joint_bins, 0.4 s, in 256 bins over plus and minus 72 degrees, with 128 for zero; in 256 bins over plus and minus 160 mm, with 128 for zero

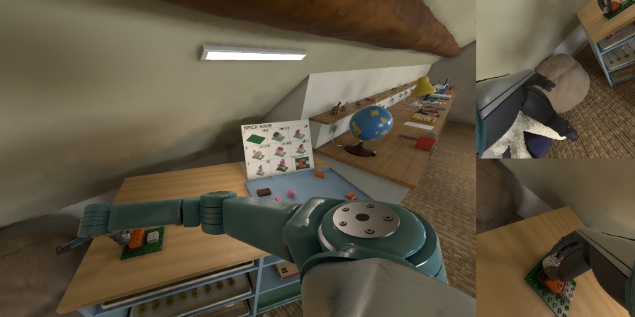R joints 73 14 -64 66 21 -82 75, 676 -143 51, 0 0 -100, 88 -48 0, 23, tips 14 29 124, 24 67 125, 6 68 125. L joints -2 64 34 123 75 -81 2, 431 419 193, 0 0 -100, -96 29 0, 96, tips 15 12 123, 21 -106 124, 4 -106 125. Torso joints 209. Base. Head -55 30. Camera 162 -74 567, 49 -71 -51, -82 -57 0

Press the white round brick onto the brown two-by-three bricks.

125 130 129 131 127 131 131 21 128 128 128 128 128 128 128 128 128 128 128 128 128 128 128 128 255 128 128 128 128 128 128 128 128 128 128 128 128 128 128 128
